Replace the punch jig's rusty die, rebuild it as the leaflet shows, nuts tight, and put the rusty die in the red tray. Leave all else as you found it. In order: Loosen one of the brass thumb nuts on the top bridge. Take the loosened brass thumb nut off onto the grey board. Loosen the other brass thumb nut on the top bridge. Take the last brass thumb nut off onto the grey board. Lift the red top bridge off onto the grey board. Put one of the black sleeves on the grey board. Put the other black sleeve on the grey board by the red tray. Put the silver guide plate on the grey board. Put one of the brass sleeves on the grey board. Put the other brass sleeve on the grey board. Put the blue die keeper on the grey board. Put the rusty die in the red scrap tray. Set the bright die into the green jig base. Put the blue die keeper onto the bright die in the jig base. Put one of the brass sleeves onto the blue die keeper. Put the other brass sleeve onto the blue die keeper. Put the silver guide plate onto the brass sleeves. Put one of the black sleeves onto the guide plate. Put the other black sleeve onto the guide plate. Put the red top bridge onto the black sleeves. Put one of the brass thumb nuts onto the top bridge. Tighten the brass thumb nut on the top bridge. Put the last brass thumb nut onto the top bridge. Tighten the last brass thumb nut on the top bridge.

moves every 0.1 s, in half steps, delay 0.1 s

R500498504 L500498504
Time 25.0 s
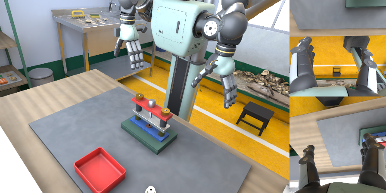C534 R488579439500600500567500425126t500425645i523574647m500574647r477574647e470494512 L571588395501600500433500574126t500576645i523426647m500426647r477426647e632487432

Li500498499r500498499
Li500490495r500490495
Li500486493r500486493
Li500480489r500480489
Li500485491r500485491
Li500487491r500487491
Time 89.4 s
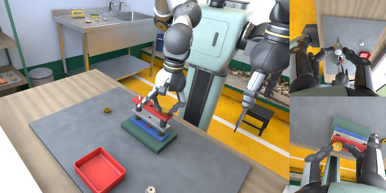C534 R527594374500600500400500500021t500479644i523587642m500518646r477583644e517492450 L574563346500600500433500426020t500521645i523422645m500483646r477422645e640484385

R500498504500388500500e502504496
R500498502500404498500
R500498504500446498500
R500498504
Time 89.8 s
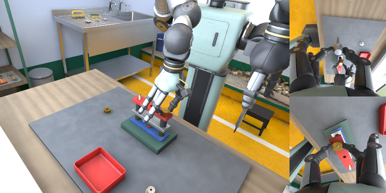C534 R527594374500600500415500448021t500479644i523587642m500518646r477583644e518491450 L574563346500600500433500426020t500521645i523422645m500483646r477422645e640484385

hold
hold
R500498504500502500500t500513496i500501499m500480492r500504498
R500498504500512500500t500502499i500501500m500496499r500501500e488512493
R500498504498552500500t500499500m500501500e463530486
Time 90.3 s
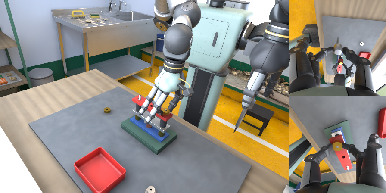C534 R527594374500600500414500449022t500479645i523586642m500519647r477584643e517492450 L574563346500600500433500426020t500521645i523422645m500483646r477422645e640484385

R500498504498596500500r500499501
R498498504500616500500t500499500
R500498504500618500500t500499500m500500499
R500498502500620502500t500497500i500503498m500503500r500505497
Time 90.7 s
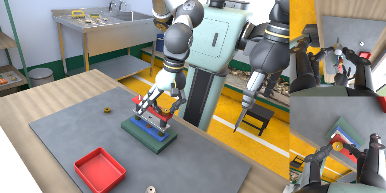C534 R527594374500600500401500516026t500477645i523587641m500521647r477583644e509498448 L574563346500600500433500426020t500521645i523422645m500483646r477422645e640484385

R500498504500618502500t500497500m500504500
R500498504500616500500t500497500i500502499m500503500
R500498504500614500500t500499500i500506496m500501500r500507495
R500498502500616500500t500501500i500509494r500510492
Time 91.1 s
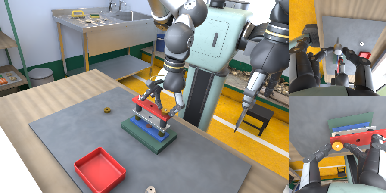C534 R527594374500600500450500587033t500474645i523590639m500524647r477587641e504504445 L574563346500600500433500426020t500521645i523422645m500483646r477422645e640484385

R500498502500616502500t500501500i500507495r500508494e493522488
R500500504500616502500i500505496r500510493e502510492
R502498504500612500500i500504496r500508494e504504496
R500498504500614500500i500505495r500506495e504502498
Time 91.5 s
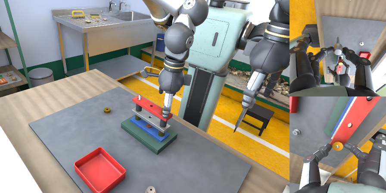C534 R527594374500600500534500594032t500474645i523598634m500524647r477598633e503507444 L574563346500600500433500426020t500521645i523422645m500483646r477422645e640484385

R500498502500614500500e506500498
R500500502500612500500i500504497e504504496
R500498504500612500500r500501499e502504496
R500498504500616502500e504500500
